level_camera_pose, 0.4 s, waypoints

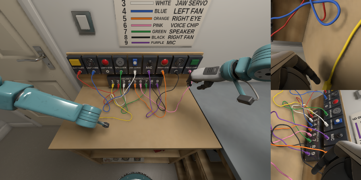R 272 297 314, 24 91 35, -82 1 57, 11, tips 15 28 124, 15 66 126, 6 43 74. L -289 467 237, -58 80 -16, 26 -1 -97, 11, tips 14 -28 124, 16 -65 125, 7 -44 74. Base. Head 0 46. Camera 494, 0 72 70, 100 0 0
R568574329524591535418501557011t500500500i500500500m500500500 L428617309442580484526499403011t500500500i500500500m500500500 B500500500 E500500

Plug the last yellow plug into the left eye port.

R568574328524591535418501557011 L428620309442580484526500403011i500501500m500500499 E501500
